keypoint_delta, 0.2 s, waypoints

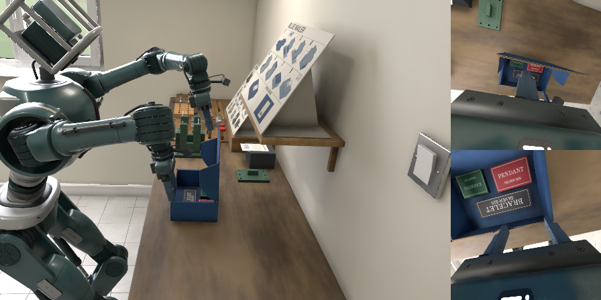R -134 605 1037, 23 97 1, 4 0 -100, 74. L -25 414 1140, 27 96 -5, 5 -6 -100, 0. Base. Camera 1487, 3 40 92, 100 -7 0

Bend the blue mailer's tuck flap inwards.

R500507500497501506498501497 L523467495496503513496501513 B500500500
